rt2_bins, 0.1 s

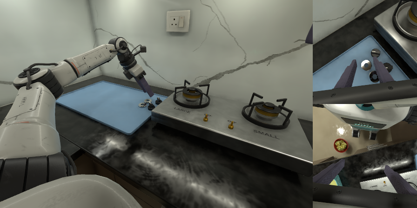R 304 27 353, 0 0 -100, 0 100 0, 128. L 482 634 61, 49 -5 -87, -9 -100 0, 53. Base. Head 54 29. Camera 124 73 354, 52 71 -48, 81 -59 0

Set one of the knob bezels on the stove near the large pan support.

0 128 128 128 128 128 128 0 128 128 121 128 128 128 150 128 128 128 128 128
